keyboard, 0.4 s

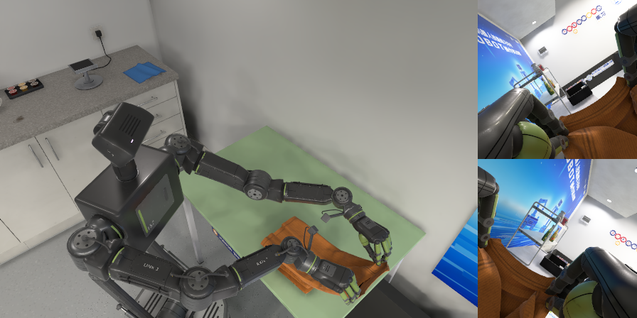R 294 967 450, 55 79 -27, 65 -61 -46, 0, tips 16 38 124, 21 50 126, 4 48 124, -13 47 122, -27 49 109. L 396 969 550, 26 79 -55, -45 60 65, 0, tips 16 -41 124, 21 -52 126, 3 -51 124, -13 -47 122, -28 -49 109. Base. Camera 1986, -3 68 73, 100 4 0

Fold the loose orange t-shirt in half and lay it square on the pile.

R> a10 r9 w12 i1 j1 L> a10 r10 w12 i1 j1
